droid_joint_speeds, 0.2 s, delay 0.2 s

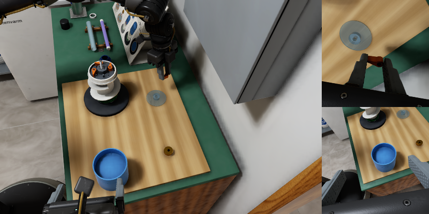R joints 82 51 -58 123 -65 21 -97, 453 -132 280, 2 76 -65, 100 0 3, 110. L joints 100 29 -116 58 -65 21 76, 685 332 107, 14 -14 -98, 73 68 1, 27. Torso joints 717. Camera 541 -329 837, 12 57 -81, 99 -12 6

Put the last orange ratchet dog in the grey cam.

[0.00, 0.00, 0.00, -0.01, 0.00, 0.00, -0.01, 0.00, 0.24, -0.04, -0.31, 0.16, 0.02, 0.42, -1.12, 0.99, -0.001]
